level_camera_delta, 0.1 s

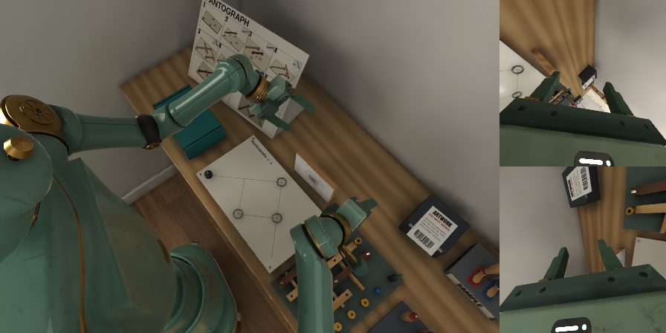R 213 738 226, 64 64 43, -47 77 -43, 56. L 83 747 497, 75 63 -21, 66 -74 12, 82. Base. Camera 955, -5 90 43, 100 6 0

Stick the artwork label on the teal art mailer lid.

R538523483501500500505 L500500500
